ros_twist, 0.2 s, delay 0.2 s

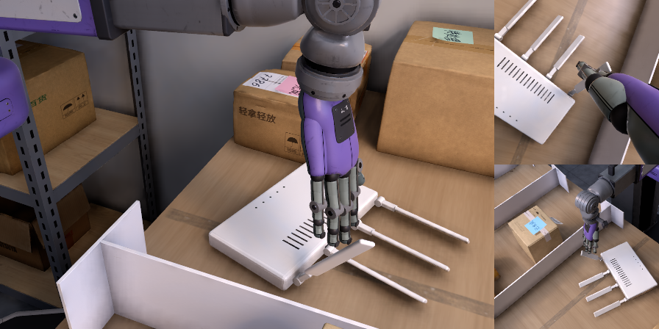R 123 -535 185, 19 65 -74, -21 -71 -67, 26, tips 55 104 74, 26 140 93, 4 150 97, -18 141 93, -40 121 80. Camera -364 -686 528, 76 33 -56, 40 -91 1

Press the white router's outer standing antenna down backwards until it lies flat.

twist: {linear: {x: -0.028, y: -0.094, z: -0.121}, angular: {x: 0.00, y: 0.00, z: 0.00}}
gripper: {position: 0.026}
thumb: {thumb_x: 0.000, thumb_y: 0.000, thumb_z: 0.000}
index: {index_x: 0.000, index_y: 0.000, index_z: 0.000}
middle: {middle_x: 0.000, middle_y: 0.000, middle_z: 0.000}
ring: {ring_x: 0.000, ring_y: 0.000, ring_z: 0.000}
little: {little_x: 0.000, little_y: 0.000, little_z: 0.000}
